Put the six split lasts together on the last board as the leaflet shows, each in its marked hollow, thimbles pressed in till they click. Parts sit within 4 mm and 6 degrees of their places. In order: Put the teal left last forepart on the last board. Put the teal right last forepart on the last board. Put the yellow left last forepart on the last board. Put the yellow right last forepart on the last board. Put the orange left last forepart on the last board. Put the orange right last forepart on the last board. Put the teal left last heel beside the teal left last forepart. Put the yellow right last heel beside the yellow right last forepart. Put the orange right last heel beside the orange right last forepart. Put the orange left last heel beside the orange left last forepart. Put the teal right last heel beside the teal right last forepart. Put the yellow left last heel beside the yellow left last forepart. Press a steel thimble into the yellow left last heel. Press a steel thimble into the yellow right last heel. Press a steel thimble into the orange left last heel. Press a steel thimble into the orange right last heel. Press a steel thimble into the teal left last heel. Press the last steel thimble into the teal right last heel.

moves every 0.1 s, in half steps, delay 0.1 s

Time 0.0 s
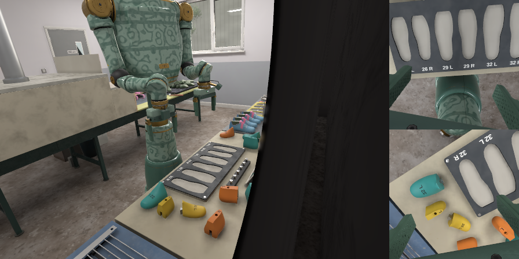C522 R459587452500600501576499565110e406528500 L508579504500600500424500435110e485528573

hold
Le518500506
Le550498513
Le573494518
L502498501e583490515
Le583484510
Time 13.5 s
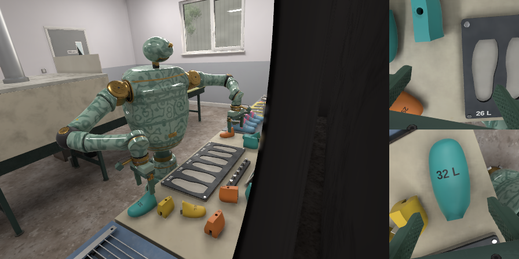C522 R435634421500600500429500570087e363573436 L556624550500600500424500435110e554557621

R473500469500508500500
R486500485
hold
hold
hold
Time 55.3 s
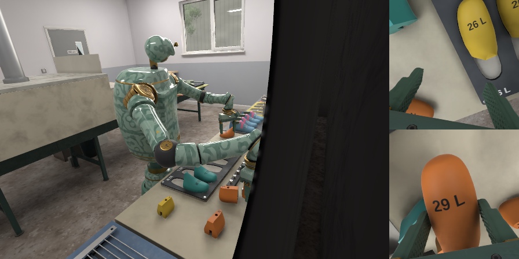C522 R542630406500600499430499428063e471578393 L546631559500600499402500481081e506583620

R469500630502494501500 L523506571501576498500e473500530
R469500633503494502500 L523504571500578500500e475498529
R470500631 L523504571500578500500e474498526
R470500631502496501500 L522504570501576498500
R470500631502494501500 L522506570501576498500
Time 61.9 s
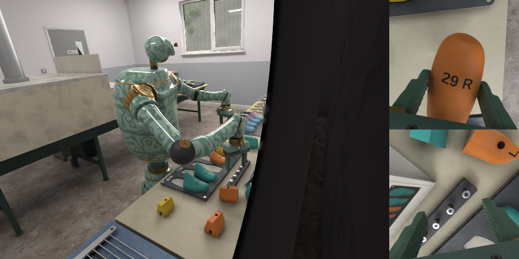C522 R539632443499600500404499471074e480580400 L542630573501600501427500568063e498583628

R537506376500548500500 L456496380499428502500e550520433
R533504388501544498500 L456498380500428500500
R525504417500532497500 L456498380500426500500
R516502447498520499500 L456498383500426500500
R509500477498510499500 L456498383499428502500e549504404
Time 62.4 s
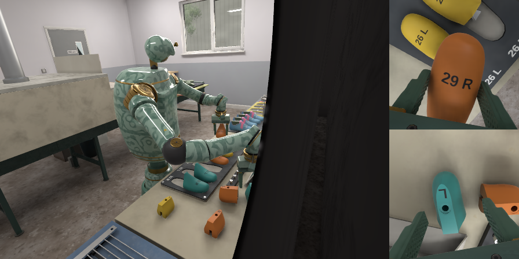C522 R548634415500600501400500508074e478577397 L530630542500600501400500509063e512586608

L456498383497428500500e543504398
L454496381498428499500e538498392
L454496381500426500500e531492387
L456496380500426500500e522488383
R497500500 L456498383498428499500e511488385
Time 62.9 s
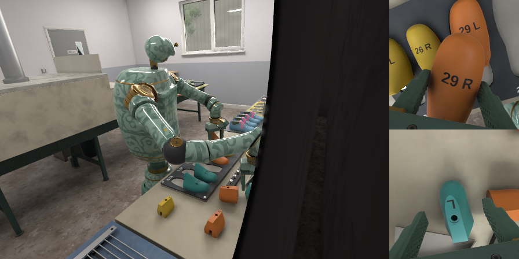C522 R548634414500600500401500511074e478577397 L519630511500600501415501447063e521585579

L459502392497432500500e500492394
L464506406497440500500e490496407
L476512434497458500500
L487518463498478499500
L495516487
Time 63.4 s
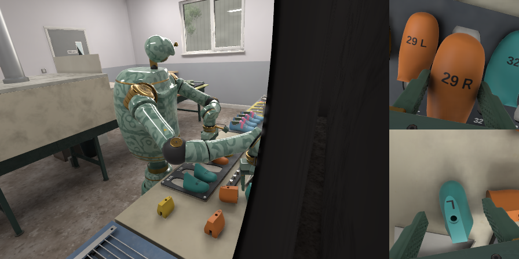C522 R548634413500600500401500511074e477577397 L511632488500600501451501413063e520584558

hold
L500500500499498502500
hold
hold
L500514500
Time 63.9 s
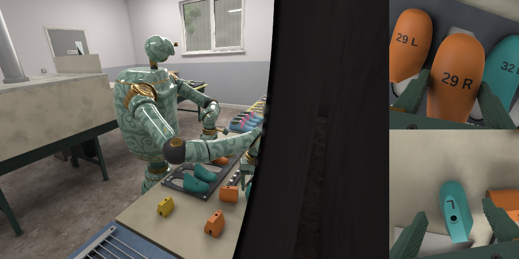C522 R548634414500600500401500511074e477577397 L510634487500600501453500412063e519585558

L501530498
L502546497
L505556496
L507558497
L508550496
